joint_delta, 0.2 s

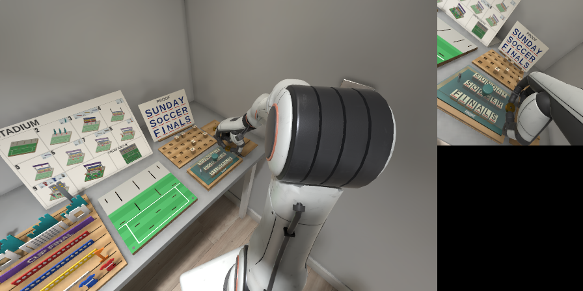R joints 30 4 121 34 48 -98, 538 -139 42, -1 0 -100, 92 40 -1, 9, tips 21 45 155, 27 87 157, 9 63 99, -14 58 89, -30 58 79. Torso joints 370. Camera 17 124 637, 66 -27 -70, -38 -92 0

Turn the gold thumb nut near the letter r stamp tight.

R500499501500499501491t505501499i499499499m500500500r500500500l500500500
